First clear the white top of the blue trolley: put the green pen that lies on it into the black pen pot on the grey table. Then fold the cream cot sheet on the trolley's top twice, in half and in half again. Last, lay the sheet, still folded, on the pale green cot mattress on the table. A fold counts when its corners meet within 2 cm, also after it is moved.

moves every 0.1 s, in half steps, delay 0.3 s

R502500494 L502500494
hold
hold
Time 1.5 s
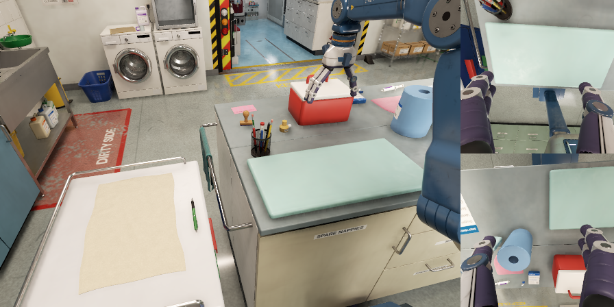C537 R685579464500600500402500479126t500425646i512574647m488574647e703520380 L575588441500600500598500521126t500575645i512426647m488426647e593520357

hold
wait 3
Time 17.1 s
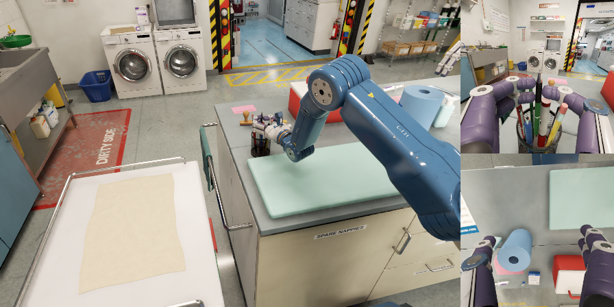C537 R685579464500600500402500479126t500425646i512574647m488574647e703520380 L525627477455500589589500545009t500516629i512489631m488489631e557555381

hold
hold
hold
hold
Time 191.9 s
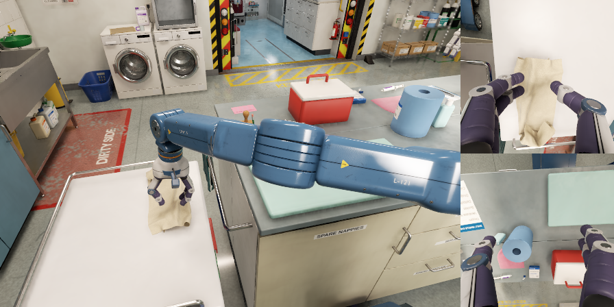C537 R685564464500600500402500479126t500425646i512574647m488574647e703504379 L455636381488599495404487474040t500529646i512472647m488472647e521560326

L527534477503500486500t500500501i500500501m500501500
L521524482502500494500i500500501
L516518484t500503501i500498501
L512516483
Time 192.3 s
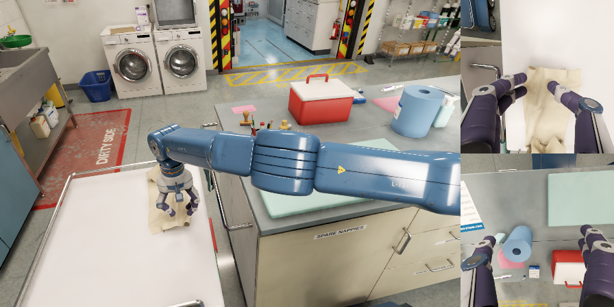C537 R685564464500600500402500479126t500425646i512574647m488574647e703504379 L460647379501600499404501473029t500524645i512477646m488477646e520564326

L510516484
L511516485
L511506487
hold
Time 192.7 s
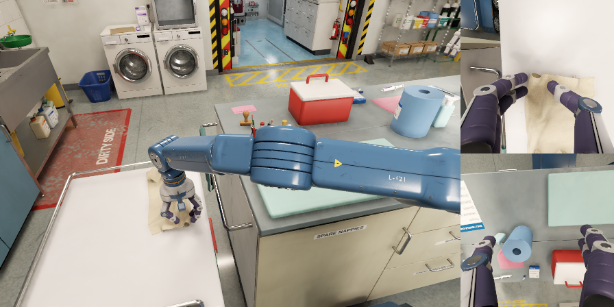C537 R685564464500600500402500479126t500425646i512574647m488574647e703504379 L462654379504600500404504473029t500524646i512477647m488478646e520566329

hold
L510496484501500498500
hold
hold
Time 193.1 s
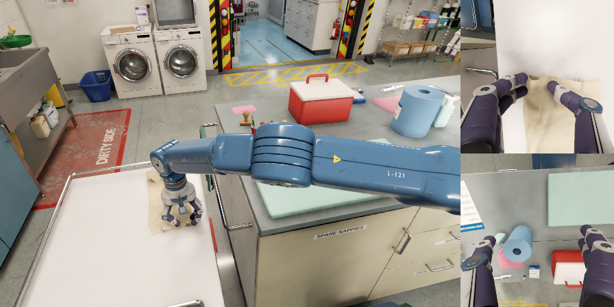C537 R685564464500600500402500479126t500425646i512574647m488574647e703504379 L462657379503600500404503473029t500524645i512477647m488478646e520566330

Lt500497501i500506500m500504500
hold
Lt500496500m500504500
Lt500496500i500506499m500505500
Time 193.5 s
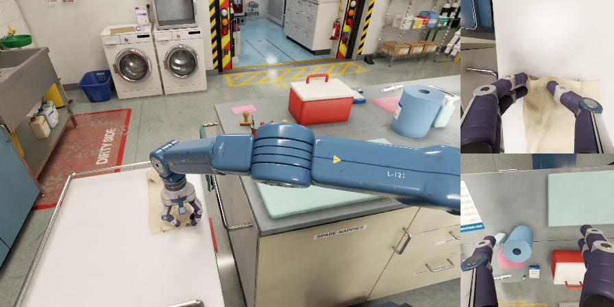C537 R685564464500600500402500479126t500425646i512574647m488574647e703504379 L461657379503600500404503474029t500523645i512477647m488478646e520566330

Lt500496500i500506499
Li500505500m500505500
Lt500497501i500504500m500505500
Lt500497501i500504500m500505500
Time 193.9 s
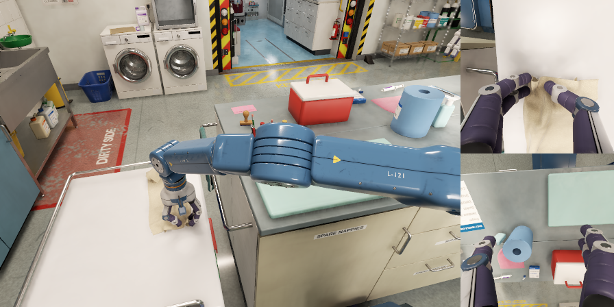C537 R685564464500600500402500479126t500425646i512574647m488574647e703504379 L461657379503600500404503474018t500518645i512484647m488483646e520566330

Lt500497501i500505500m500505500
Lt500497501i500505500m500505500
Lt500496501i500505500m500505500
Lt500496501i500505500m500505500
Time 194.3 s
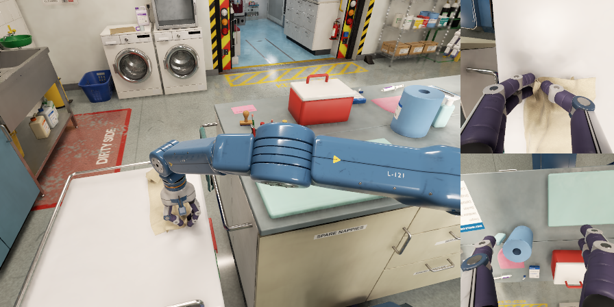C537 R685564464500600500402500479126t500425646i512574647m488574647e703504379 L461657379504600500404503474007t500513645i512490646m488488647e520566330

Lt500496501i500505500m500506500
Lt500501500i500506500m500506500
Lt500501500i500506499m500507499
Lt500495498i500506498m500505498
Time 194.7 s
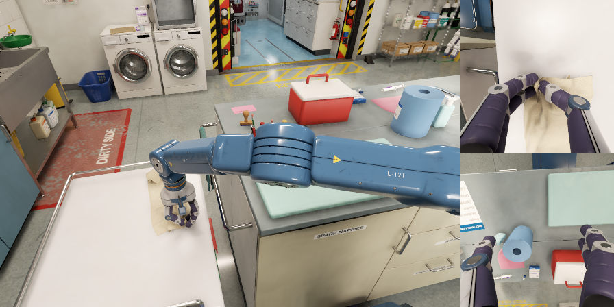C537 R685564464500600500402500479126t500425646i512574647m488574647e703504379 L461657379504600500404504474000t500509646i512493647m488492647e520566330

Lt500485494i500512494m500511494
Lt500476488i500518490m500518490
Lt500474485i500521488m500520489
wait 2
L503472484
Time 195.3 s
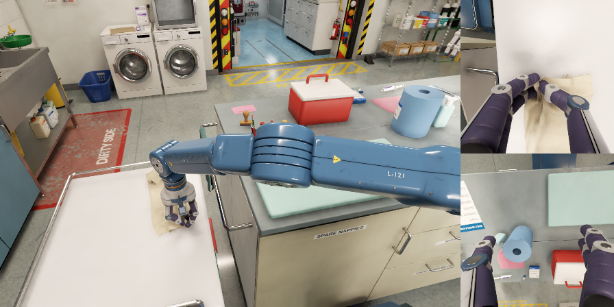C537 R685564464500600500402500479126t500425646i512574647m488574647e703504379 L461657379504600500404504474000t500508645i512496647m488495647e520566330

L496448482
L491434482497500503500
L489432482498498506500
L486432480497498508500
L481434481497500509500
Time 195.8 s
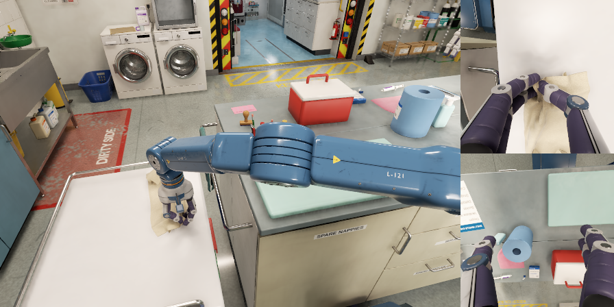C537 R685564464500600500402500479126t500425646i512574647m488574647e703504379 L460653379504600500404504474000t500507645i512496647m488495647e520565330

L480438483499500510500
L480442483501500509500
L479438480504500512500
L481438481504500512500
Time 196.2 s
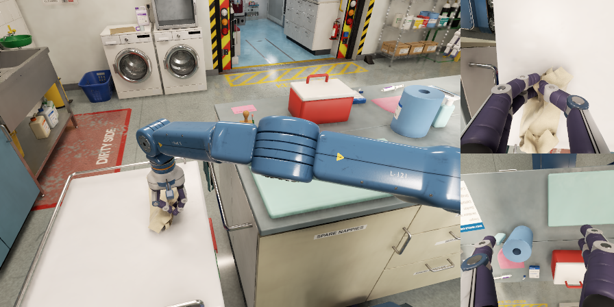C537 R685564464500600500402500479126t500425646i512574647m488574647e703504379 L454640378499600498404498474000t500507645i512496647m488495647e521562330

L484440480504498514500
L482440483502498518500
L482440483500498519500
L482442483499500516500
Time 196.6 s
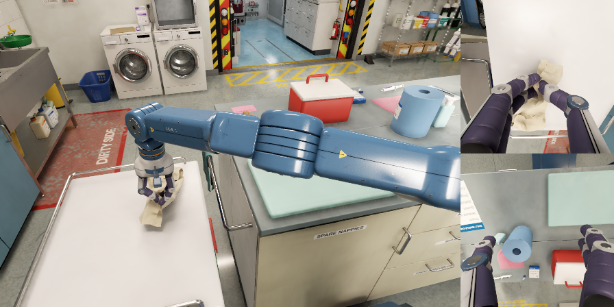C537 R685564464500600500402500479126t500425646i512574647m488574647e703504379 L447628377491600500404492474000t500507645i512496647m488495647e521559329

L484448484497500516500
L488454485497500516500
L498470487
hold
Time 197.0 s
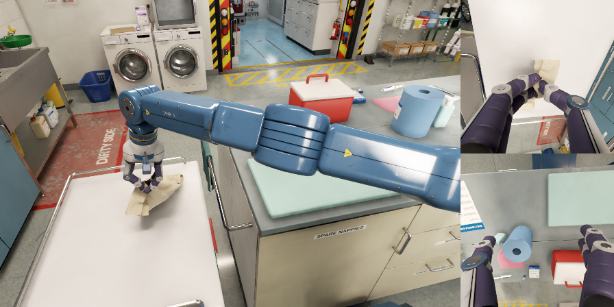C537 R685564464500600500402500479126t500425646i512574647m488574647e703504379 L440616376479598501406480473000t500507645i512496647m488495647e522556328

hold
hold
hold
hold
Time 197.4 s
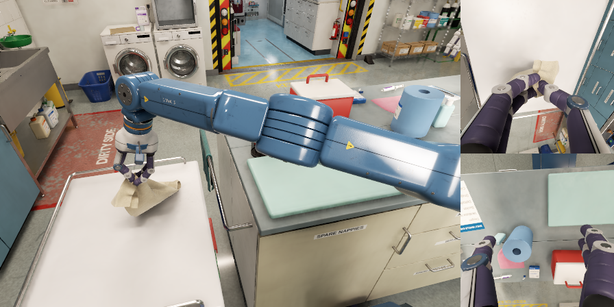C537 R685564464500600500402500479126t500425646i512574647m488574647e703504379 L437610376473596499407474474000t500507645i512496647m488495647e523553330

L513498486
hold
hold
L513498487
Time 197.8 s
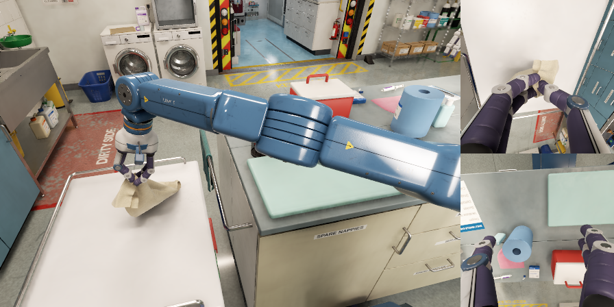C537 R685564464500600500402500479126t500425646i512574647m488574647e703504379 L437610376473596499407474474000t500507645i512496647m488495647e523553330

hold
hold
hold
hold
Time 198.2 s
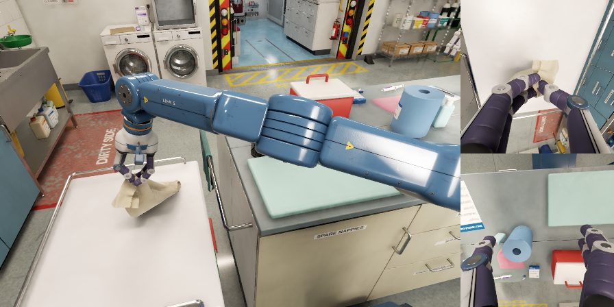C537 R685564464500600500402500479126t500425646i512574647m488574647e703504379 L437610376473596499407474474000t500507645i512496647m488495647e523554330

hold
hold
hold
hold
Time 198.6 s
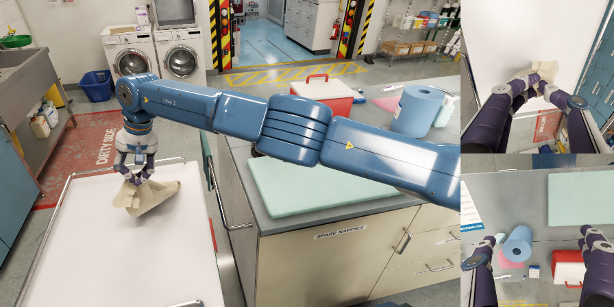C537 R685564464500600500402500479126t500425646i512574647m488574647e703504379 L437610376473596499407474474000t500507645i512496647m488495647e523554330

hold
L504496506511500506500
L495494526523502512500
L490494537528504516500
L487494538530504517500
L486496540532504517500
L487494538533504520500
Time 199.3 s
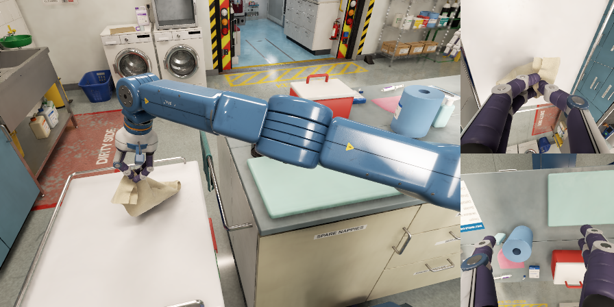C537 R685564464500600500402500479126t500425646i512574647m488574647e703504379 L434610382467594509408471472000t500507645i512496647m488495647e522554328

L489492539535504520500
L492494537536504519500
L494494536536506519500
L495494532533506520500
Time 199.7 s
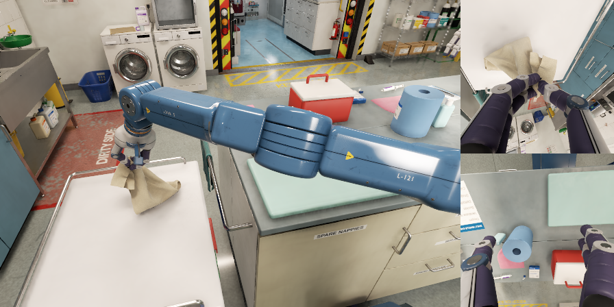C537 R685564464500600500402500479126t500425646i512574647m488574647e703504379 L429609392458586528411467468000t500507645i512496647m488495647e522556326

L499494527532504519500
L502494518528504516500
L508494503518504510500
hold
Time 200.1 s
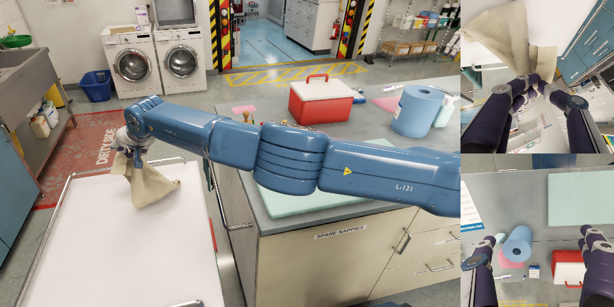C537 R685564464500600500402500479126t500425646i512574647m488574647e703504379 L423608405447567552415463462000t500507645i512496647m488495647e520562322

L518492485504500501500
L520492486
hold
hold
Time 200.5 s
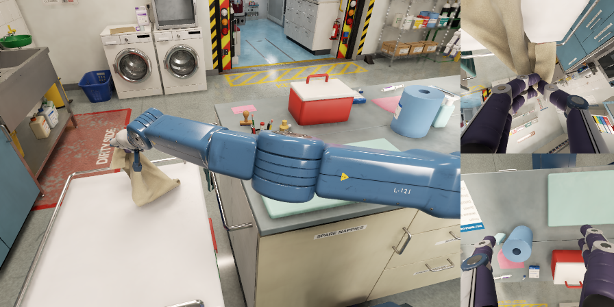C537 R685564464500600500402500479126t500425646i512574647m488574647e703504379 L421608408445559559417462460000t500507645i512496647m488495647e520563322

hold
hold
hold
hold
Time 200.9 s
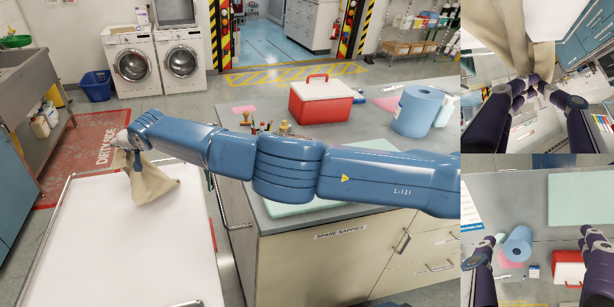C537 R685564464500600500402500479126t500425646i512574647m488574647e703504379 L422608408445558560417462459000t500507645i512496647m488495647e520564322

hold
hold
hold
hold
L518492483
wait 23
L522492472485496493500
L527492458471494486500
L533492448462494481500
L534494438458492480500
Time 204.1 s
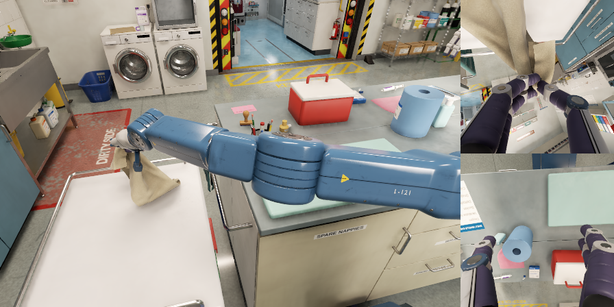C537 R685564464500600500402500479126t500425646i512574647m488574647e703504379 L422608408445558560417462459000t500507644i512496647m488495647e520564322

L536494430458490480500
L539498422462492481500
L538502420468494481500
L537506417470492481500
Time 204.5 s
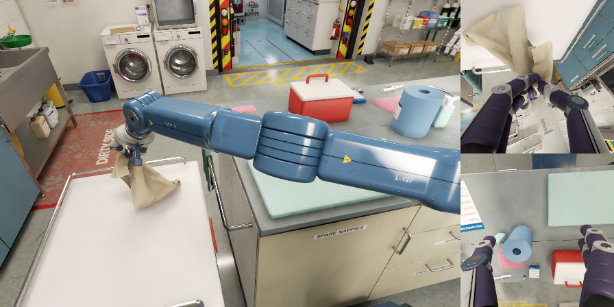C537 R685564464500600500402500479126t500425646i512574647m488574647e703504379 L425609400451577540414464465000t500507644i512496647m488495647e522557327

L536512419472492482500
L535518423472494482500
L535520423474494483500
L535520423476494483500i500519489
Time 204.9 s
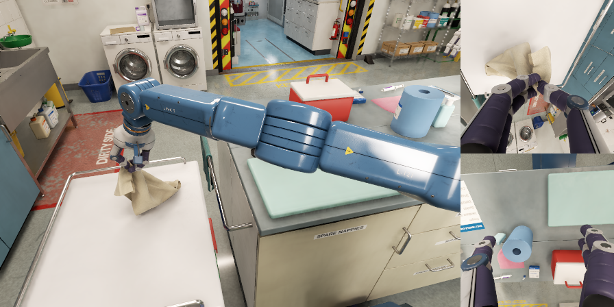C537 R685564464500600500402500479126t500425646i512574647m488574647e703504379 L430610386461591517411468469000t500507644i512497647m488495647e522555328

L535524421479496482500
L535524421482496483500
L535526423485496482500
L536526426487496481500
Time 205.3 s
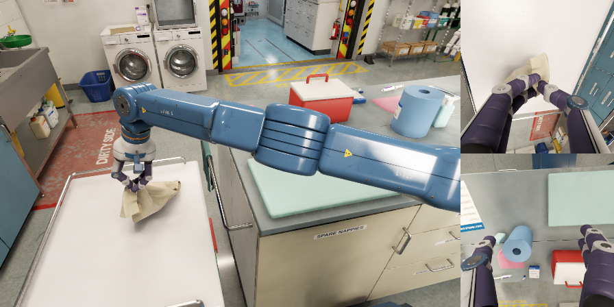C537 R685564464500600500402500479126t500425646i512574647m488574647e703504379 L436615371475597497408475471000t500507644i512497647m488495647e522557327

L535528427487496481500
L535528427487496483500
L533526433484496484500
L530520443485496489500
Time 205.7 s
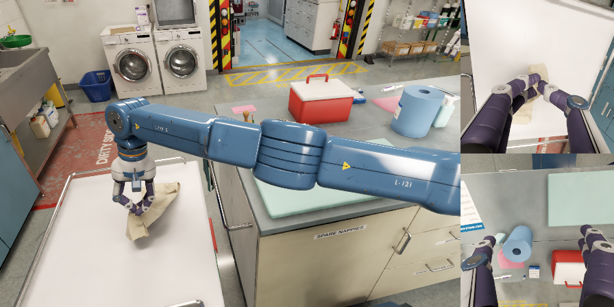C537 R685564464500600500402500479126t500425646i512574647m488574647e703504379 L440621359487598488406484471000t500507644i512497647m488495647e521560324

L526510460
hold
L517492487500500500500
hold
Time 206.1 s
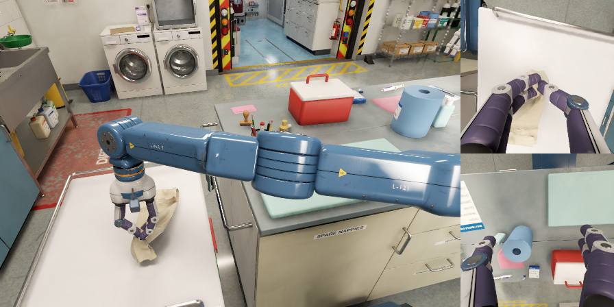C537 R685564464500600500402500479126t500425646i512574647m488574647e703504379 L444628347499597478405492469000t500507644i512497646m488495647e520564324

L517494489500500500500
hold
hold
hold
